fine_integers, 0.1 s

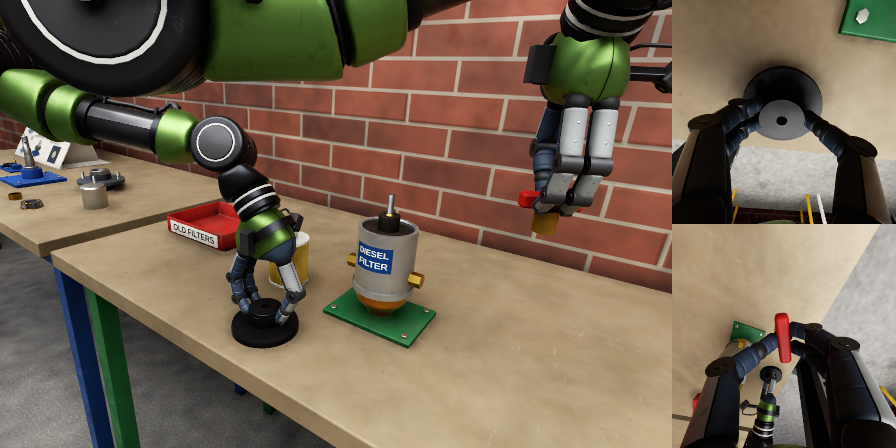R 587 -470 253, 0 0 -100, -72 -69 0, 7, tips 0 -13 144, 12 12 146, -12 12 146. L 431 -185 33, 0 1 -100, 32 -95 0, 38, tips 0 27 145, 12 -28 146, -12 -29 146. Camera 193 -616 343, 60 72 -34, 78 -63 5
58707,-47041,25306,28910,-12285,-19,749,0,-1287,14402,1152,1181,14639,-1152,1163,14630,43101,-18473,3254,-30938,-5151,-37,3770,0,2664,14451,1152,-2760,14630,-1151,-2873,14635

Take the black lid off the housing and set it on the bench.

58744,-47060,25320,28914,-12285,-22,0,0,1121,13099,1151,-1211,13442,-1152,-1230,13434,43125,-18515,3318,-30962,-5157,-37,2439,0,2367,14352,1152,-2460,14581,-1152,-2574,14586
